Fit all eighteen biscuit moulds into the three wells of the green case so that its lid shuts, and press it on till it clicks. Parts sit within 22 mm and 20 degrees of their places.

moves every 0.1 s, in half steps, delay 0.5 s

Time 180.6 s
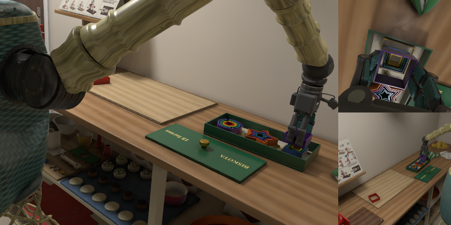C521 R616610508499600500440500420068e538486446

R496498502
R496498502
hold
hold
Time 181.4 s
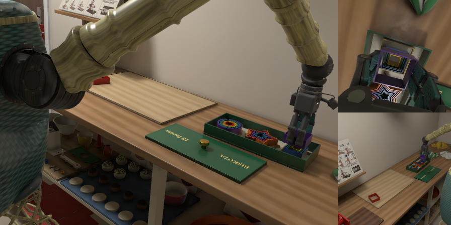C521 R615610508500600500440500420068e537485446

R501526499
R500528500
R500530500e513516501
R500532500501500499500e511516500
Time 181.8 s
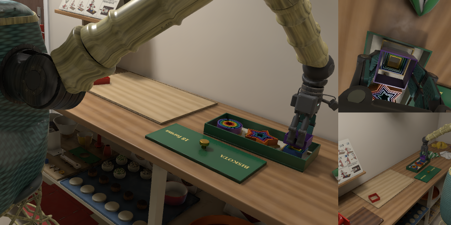C521 R616610508500600500440500420068e537486446

R499526501e509514503
R496518502e507510504
R496510502e506506503
R496504502500500500513e504506501
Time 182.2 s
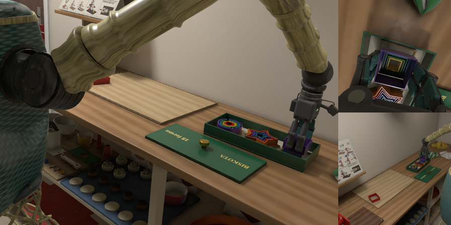C521 R616616508500600500440500420068e540488447

Re504506501
hold
hold
R501500499
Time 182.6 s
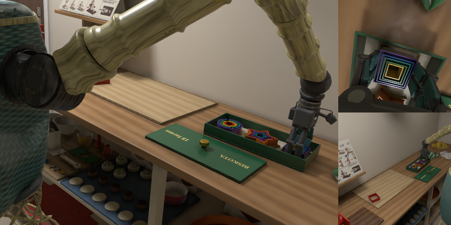C521 R617622508500600500440500420069e542491448

hold
hold
hold
hold
